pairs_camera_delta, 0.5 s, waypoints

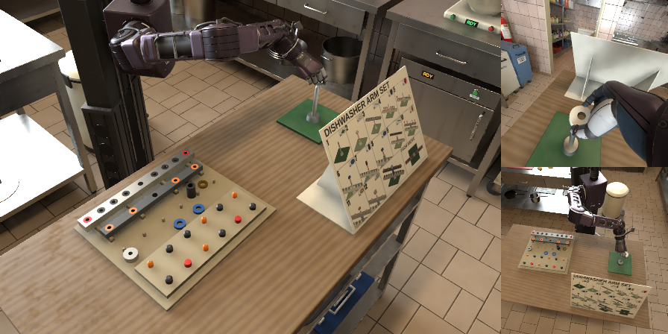R 212 -277 1387, 37 42 83, 67 50 -55, 23, tips 13 15 105, 13 64 106, 5 37 62, -8 34 55, -18 33 50. Base. Camera 913, 1 -73 -68

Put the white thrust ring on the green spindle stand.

position x=+3 y=+50 z=+58 grip=-3 thumb thumb_x=+0 thumb_y=+2 thumb_z=+0 index index_x=+0 index_y=-2 index_z=+0 middle middle_x=+0 middle_y=+0 middle_z=-1 ring ring_x=+0 ring_y=+0 ring_z=+0 little little_x=+0 little_y=+0 little_z=+0 | base forward=+0 left=+0 turn_left=+0.0
